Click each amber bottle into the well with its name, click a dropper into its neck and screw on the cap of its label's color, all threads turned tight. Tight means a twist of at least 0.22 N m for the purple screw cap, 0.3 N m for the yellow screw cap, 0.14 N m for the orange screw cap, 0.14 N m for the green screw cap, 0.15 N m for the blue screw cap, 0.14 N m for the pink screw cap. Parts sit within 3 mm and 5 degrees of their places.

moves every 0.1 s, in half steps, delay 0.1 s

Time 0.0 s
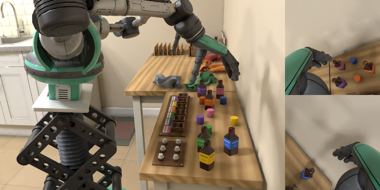C521 R548564449501600500600499509096t515488623i521606624m504606625r487607622l472604602e461505389 L544562551501600500400501490096t515512623i521394624m504394625r487393622l472396602e480546618

hold
R500502500 L500502500
Re502486502 Le494492500
Re504474504 Le488484502
Re504462504 Le484474502
Re506462504 Le482476502
R498500500e504464504 L498500500e484478500
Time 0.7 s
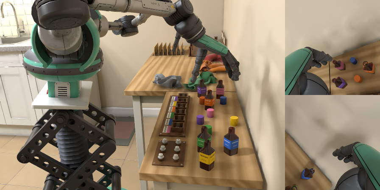C521 R548564449501600499600499509096t515488623i521606624m504606625r487607622l472604602e461501390 L544562551500600500400500490096t515512623i521394624m504394625r487393622l472396602e478543618

R498498500e504472504 L498500500e488482500
Re502486502 L500500500e494490500
R500500500
hold
hold
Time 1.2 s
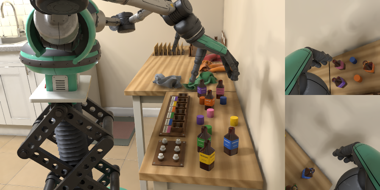C521 R547564449501600499600499509096t515488623i521606624m504606625r487607622l472604602e462495390 L544562551500600500400500490096t515512623i521394624m504394625r487393622l472396602e475539618

hold
hold
hold
Lr500502501
Li501500500m501500500r500525500l501510505
Li502500500m502500500r501555484l504540505
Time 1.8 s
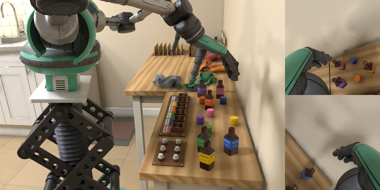C521 R548564449501600499600499509096t515488623i521606624m504606625r487607622l472604602e462496390 L544562551501600500400501490096t515512623i521394624m504394625r488395622l472396602e475539619

Li502500500r502560458l507562484
Lr502539446l506553457
Ll503525456
Li501500500l500503472
Lr500500496l500500493
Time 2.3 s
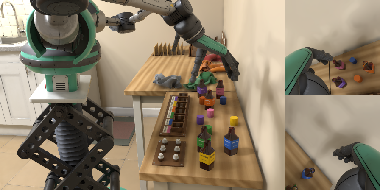C521 R548564449501600499600499509096t515488623i521606624m504606625r487607622l472604602e462496390 L544562551501600500400501490096t515512623i523394624m506394625r490460568l479462566e475539618

L500504500500502500500t500497501i500506501m500503500l501500496
L502518498500506500500t500491501i500512501m500509500
L506536496500512500500t500489501i500514501m500512500
L516556492500522500500t500488500i500512500m500512500
L526570485500530500500t500489500i500511500m500512500
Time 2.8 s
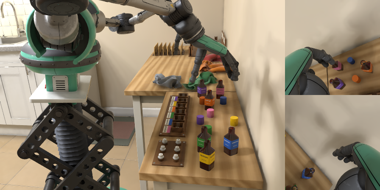C521 R547564449501600499600499509096t515488623i521606624m504606625r487607622l472604602e462496390 L545567551500600500400500496081t515502624i524408626m506404625r490460567l479461560e475541619

L540586477500542500500t500488500i500511500m500512500
L551594469498550500500t500488500i500504500m500512500
L557596465498552500500t500495500i500505500m500505500
L559590465498550498500t500496500m500504500e523526467
L553576467498542498500t500497500r500500499
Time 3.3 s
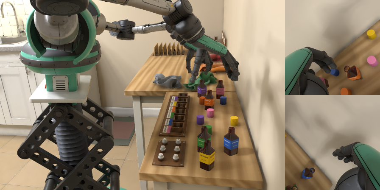C521 R548564449501600499600499509096t515488623i521606624m504606625r487607622l472604602e462496390 L557588544499600500406499533054t515488624i524419626m506419625r490460567l479461560e475548615

L545560473500534498500t501485498i499507499m500508498r500500497l500499498
L534544479500524498500t500497500i500502500m500502500r500500499l500499500
L524530485500514498500t500502500i500499500m500499500r500500501
L514516492498506498500t499507501l500500501
hold
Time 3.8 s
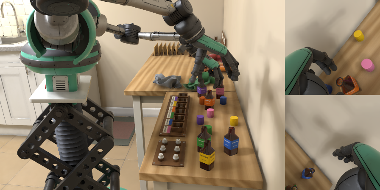C521 R548564449501600499600499509096t515488623i521606624m504606625r487607622l472604602e462496390 L566601538499600500416499554046t515483624i523423625m506422625r490460566l479461560e481553607

hold
hold
L500502500
L500518500
L500538500
L500556498
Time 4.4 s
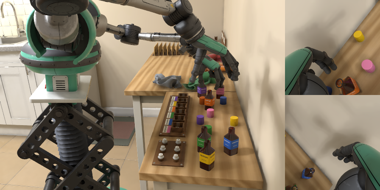C521 R548564449501600499600499509096t515488623i521606624m504606625r487607622l472604602e462496390 L566602538500600500416500554049t515486625i523422625m506421625r490460566l478461560e481553607

L500562498
L500554500
L500540502
L500520500
hold
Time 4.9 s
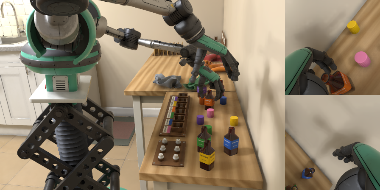C521 R548564449501600499600499509096t515488623i521606624m504606625r487607622l472604602e462496390 L567615538500600500416500554049t515486625i523422625m506421625r490460566l478461560e480558604

L500500498
Lt500496500i500503500m500502500
Lt500493500i500505500m500504500
Lm500505500
Lt500495500i500505500m500504500
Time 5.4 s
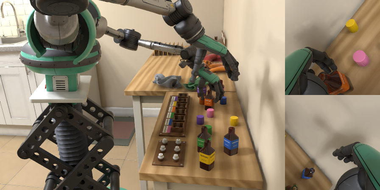C521 R548564449501600499600499509096t515488623i521606624m504606625r487607622l472604602e462496390 L567617538500600500416500554044t515482625i523424625m506423625r490460566l478461560e480559604

Lt500496500i500505500m500504500
Lt500496500i500505500m500504500
Lt500496500i500505500m500504500
Lt500501500i500500499m500504500
Lt500493498i500504499m500502499r500500499
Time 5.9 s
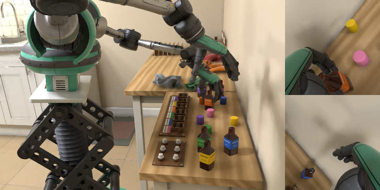C521 R548564449501600499600499509096t515488623i521606624m504606625r487607622l472604602e462496390 L567617538500600500416500554033t515477625i524430626m506429625r490460566l478461560e480559604

Lt502478494i499510497m500508497r500500497l501500498
Lt503466488i498516496m500513495
Lt504465487i498518495m500515494r500500497l501500497
Lm500516494r500500497
Ll501500497
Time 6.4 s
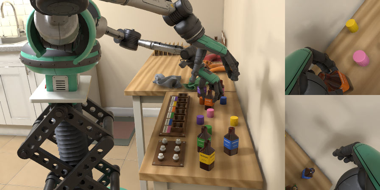C521 R548564449501600499600499509096t515488623i521606624m504606625r487607622l472604602e462496390 L567617538500600500416500554030t515475624i524430625m506429625r490460563l479461558e480559604

Lm499516494r500500497
Li497518495l500500498
Lr500499497l500500498
hold
L498490500r500499497l500499498
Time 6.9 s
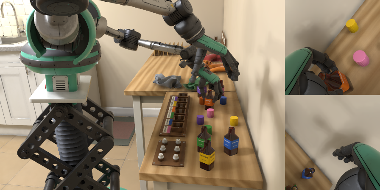C521 R548564449501600499600499509096t515488623i521606624m504606625r487607622l472604602e462496390 L567617538500600500416500554029t515475624i524430625m506430625r490460560l479461554e480559604

L496472500500496500500
L482454500500490500500e494480522
L456444501500482500500i498519494r500499499l500499499
L426450504500474500500
L400462502500466500500
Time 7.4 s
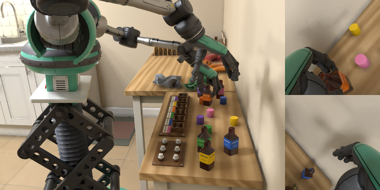C521 R548564449501600499600499509096t515488623i521606624m504606625r487607622l472604602e462496390 L563609538500600500413500549029t515475624i524430625m506430625r490459557l478459552e479556608

L390480502500464502500r500498499l500499499
L398494500500468502500
L422508502500474502500
L446518501502482502500
L468518501
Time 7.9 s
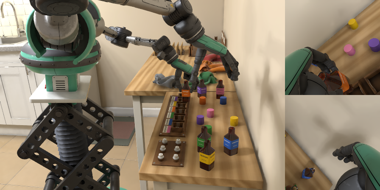C521 R547564449501600499600499509096t515488623i521606624m504606625r487607622l472604602e462496390 L540605539501600499403501524029t515475624i524431625m506430625r490457556l478458551e468557617

L486510498500498502500
L496502500
hold
hold
L500508498
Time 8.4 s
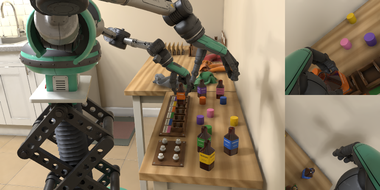C521 R548564449501600499600499509096t515488623i521606624m504606625r487607622l472604602e462496390 L535607539500600500402500520029t515475624i524431625m506430625r490457556l478458551e466559617

L500518496
L498528496
L498528500e500504496
L498530500e500504498
L500528502
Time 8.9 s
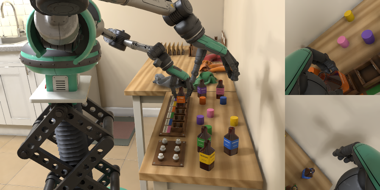C521 R548564449501600499600499509096t515488623i521606624m504606625r487607622l472604602e462496390 L535612538500600500402500520029t515475624i524431625m506430625r490457556l478458551e466560617

L498528500
L498526502
L498526502
hold
L498514502
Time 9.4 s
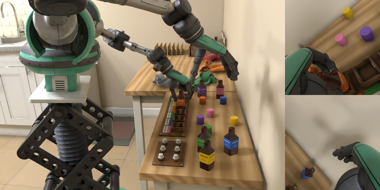C521 R547563449501600499600499509096t515488623i521606624m504606625r487607622l472604602e462496390 L536616538501600499402502520029t515475624i524431625m506430624r490457556l478458551e466561616

L498504502
L498496500
L498490500
R500498500 L498490500
L498490500
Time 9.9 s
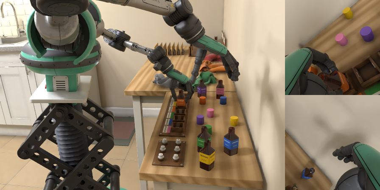C521 R548564449501600499600499509096t515488623i521606624m504606625r487607622l472604602e462496390 L536615538500600500402500520029t515475624i524431625m506430624r490457556l478458551e466561616

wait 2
Lt502474491i498513496m500512496
Lt501491498i499505499m500504499
Lt500501500i500499500m500499500
Lt500501500i500499500m500499500
Lt500502500i500499500m500499500
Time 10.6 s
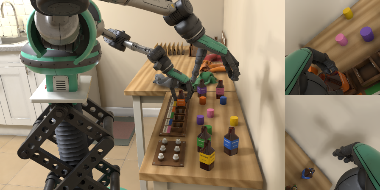C521 R548564449501600499600499509096t515488623i521606624m504606625r487607622l472604602e462496390 L536615538500600500402500520032t515476624i524430625m506429625r490457556l478458551e466561616

Lt500502500i500498500m500498500
Lt500507500i500495500m500495500r500501501l500501501
Lt500506500i500494500m500494500r500501502l501503503
Lt500504500i500496500m500496500r500502506l501502505
Lt500501500i500499500m500500501r500501504l501501503
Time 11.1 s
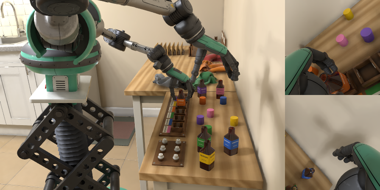C521 R548564449501600499600499509096t515488623i521606624m504606625r487607622l472604602e462496390 L535614538500600500402500520043t515482624i524424625m506424625r490458557l478459552e466561617

Lt500499500i500501500m500502500r500501507l500499504
Lr500501505l500501504
hold
L500500500l501501502
Lr500500501
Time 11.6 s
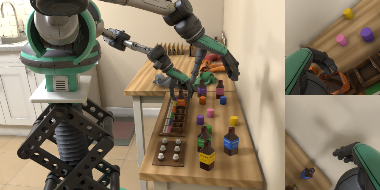C521 R548564449501600499600499509096t515488623i521606624m504606625r487607622l472604602e462496390 L535614538500600500402500520044t515483624i524424625m506424625r490460565l478461559e466561617

hold
L500490500l500500501
L500474500
L502450502500498500500t500503500i500497500m500497500
L504430506502496500500
L521428526502490500500
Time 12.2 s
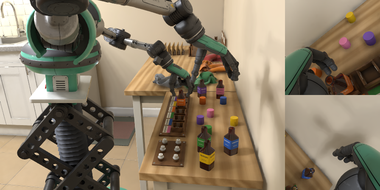C521 R548564449501600499600499509096t515488623i521606624m504606625r487607622l472604602e462496390 L536607539500600500402500519046t515484624i524422625m506423625r490460566l479461560e466559617

L547440557500480500500e506466514
L570460585500468500500
L580476598500462500500
L580492600500462500500
L578500598500462500500
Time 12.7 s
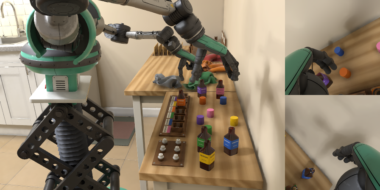C521 R548564449501600499600499509096t515488623i521606624m504606625r487607622l472604602e462496390 L549596556500600500400500496049t515485624i524421625m506421625r490460566l479461560e468553620

L570508589502466500500
L560514573502472500500
L545520555502480498500
L531522535500486498500
L514520520
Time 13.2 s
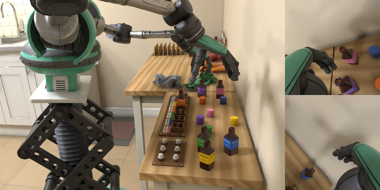C521 R548564449501600499600499509096t515488623i521606624m504606625r487607622l472604602e462496390 L564599574500600500404500473049t515485624i524421625m506421625r490460566l479461560e470553618

hold
L500504502
hold
hold
L500518500e502500498
